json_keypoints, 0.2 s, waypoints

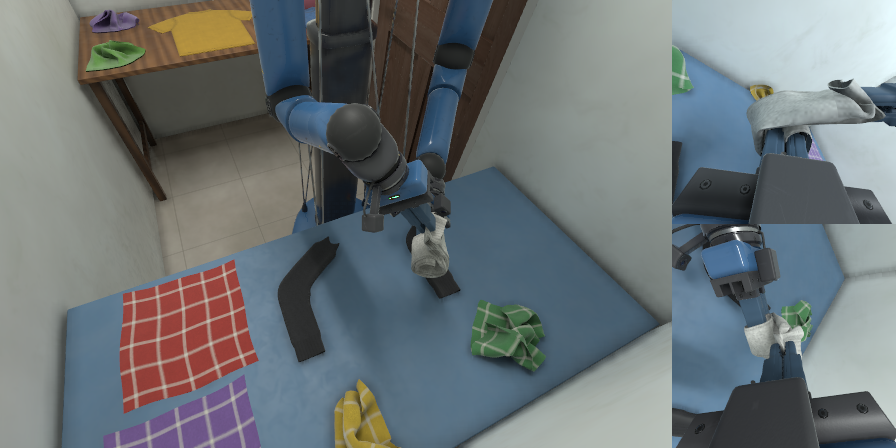R 458 -87 990, 31 54 -78, 45 64 62, 6. L 468 -65 901, 84 -54 -5, -38 -65 65, 6. Base. Camera 718 -380 1444, -55 25 -79, 39 92 2
{"right": {"points": [421.3, -152.2, 1083.8, 452.6, -95.6, 982.0, 464.3, -79.2, 997.9]}, "left": {"points": [366.9, -0.4, 907.1, 462.5, -74.0, 910.1, 472.7, -56.8, 892.8]}, "base": [0.0, 0.0, 0.000]}

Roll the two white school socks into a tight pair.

{"right": {"points": [414.0, -161.9, 1077.1, 451.4, -96.9, 982.8, 459.4, -84.8, 996.5]}, "left": {"points": [372.2, 7.7, 911.6, 469.8, -62.9, 913.9, 478.4, -48.4, 902.3]}, "base": [0.0, -0.1, -0.001]}
